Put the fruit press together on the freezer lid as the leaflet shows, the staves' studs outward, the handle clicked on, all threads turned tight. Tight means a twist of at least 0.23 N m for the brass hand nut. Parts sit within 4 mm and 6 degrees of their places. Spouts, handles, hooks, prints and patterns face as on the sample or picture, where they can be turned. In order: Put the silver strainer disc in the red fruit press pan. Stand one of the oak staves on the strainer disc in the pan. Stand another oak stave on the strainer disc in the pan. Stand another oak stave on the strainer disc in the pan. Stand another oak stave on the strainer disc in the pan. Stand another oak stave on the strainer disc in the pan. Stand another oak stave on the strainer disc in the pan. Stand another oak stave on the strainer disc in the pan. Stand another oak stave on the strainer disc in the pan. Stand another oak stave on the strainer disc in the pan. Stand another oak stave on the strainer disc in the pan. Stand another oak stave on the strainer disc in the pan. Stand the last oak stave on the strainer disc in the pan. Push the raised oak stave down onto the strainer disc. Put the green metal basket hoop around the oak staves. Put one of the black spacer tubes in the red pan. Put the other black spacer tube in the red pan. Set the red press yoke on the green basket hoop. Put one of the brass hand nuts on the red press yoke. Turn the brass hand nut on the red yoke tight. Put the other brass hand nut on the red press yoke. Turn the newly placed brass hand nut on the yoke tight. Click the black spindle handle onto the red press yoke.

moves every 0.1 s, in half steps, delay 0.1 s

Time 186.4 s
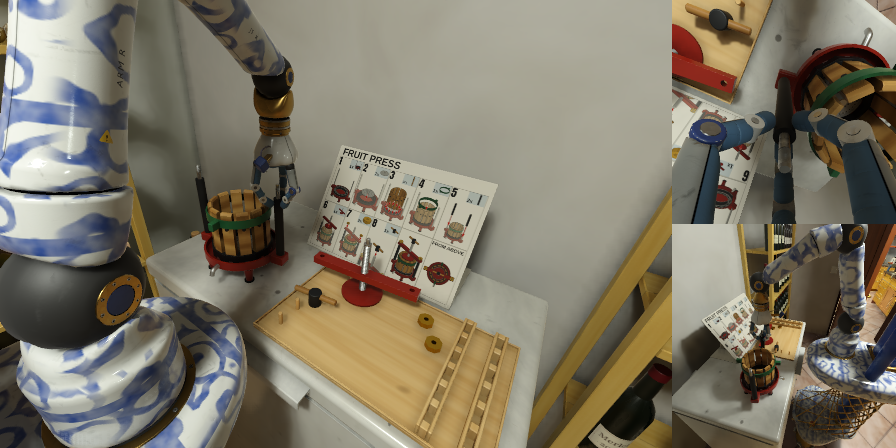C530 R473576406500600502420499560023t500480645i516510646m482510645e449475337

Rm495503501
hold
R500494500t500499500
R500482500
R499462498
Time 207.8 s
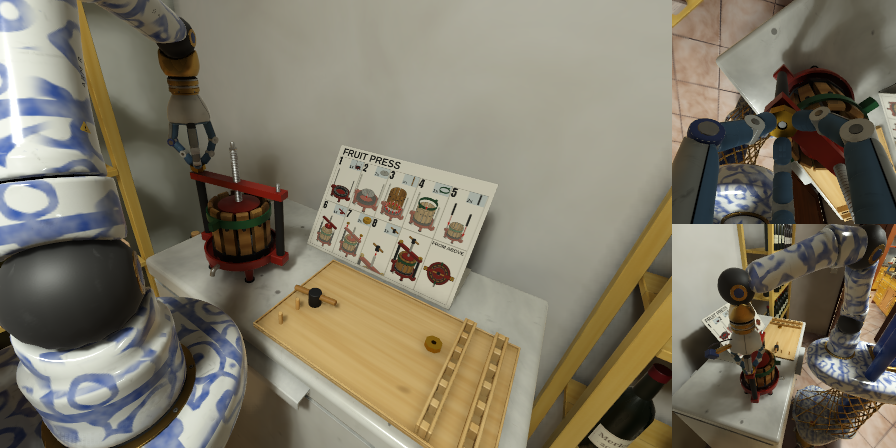C530 R422564429501600501595499467019t500484644i516508644m483508645e420482349

R496508500501590502500
R496508500500562500500
R496508501500532500500
hold
hold
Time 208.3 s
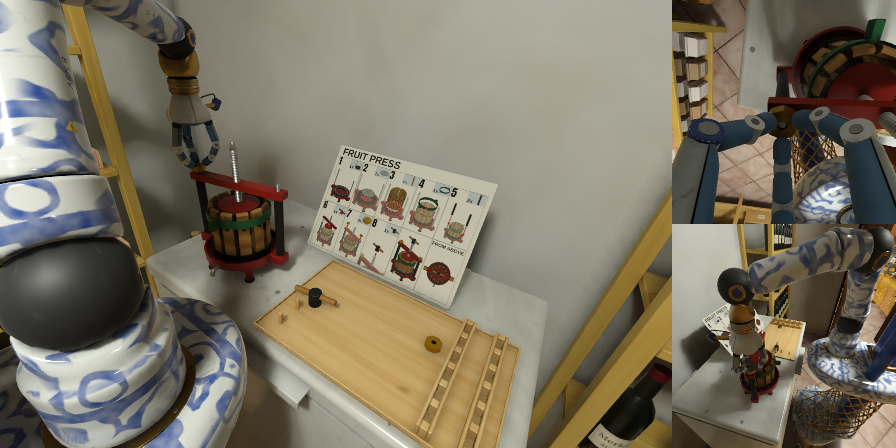C530 R422564429501600501560500420019t500483644i516508644m483508645e417483349

R496508501500512500500
R496508501500526500500
R496508501501544502500
R496508501501558502500
R496508501500552500500
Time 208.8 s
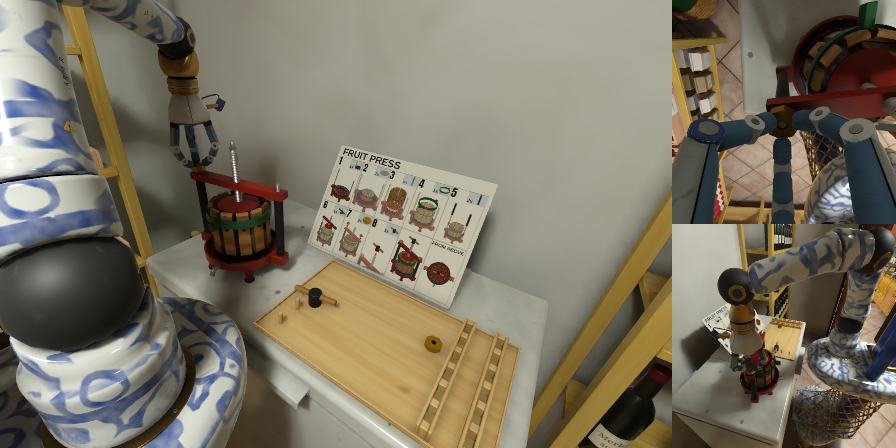C530 R422564429501600501540501408019t500483644i516508644m483508645e415484349

R496508501500536500500
R499508503500518500500
hold
hold
Ri483491490m518492490
